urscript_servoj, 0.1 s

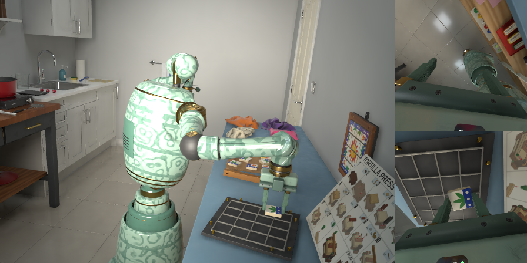R joints 111 121 -88 85 -140 124 -131, 166 -717 80, -1 0 -100, 77 -64 -1, 49. L joints 120 86 -83 138 160 -134 105, 320 339 166, 0 0 -100, 0 -100 0, 110. Torso joints 249. Base. Camera -489 -1419 569, 44 86 -26, 90 -44 7
servoj([1.9447, 2.1174, -1.5423, 1.4846, -2.4364, 2.1682, -2.2779]) # right
rq_move(142) # right
servoj([2.0977, 1.4949, -1.4461, 2.4132, 2.7922, -2.3347, 1.8349]) # left
rq_move(0) # left
set_torso([0.249])
set_base([0.000, 0.000, 0.0000])

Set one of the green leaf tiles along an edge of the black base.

servoj([1.9433, 2.0904, -1.5296, 1.3480, -2.4536, 2.1547, -2.2691]) # right
rq_move(164) # right
servoj([2.0985, 1.4950, -1.4458, 2.4132, 2.7938, -2.3365, 1.8360]) # left
set_base([0.000, 0.000, 0.0004])
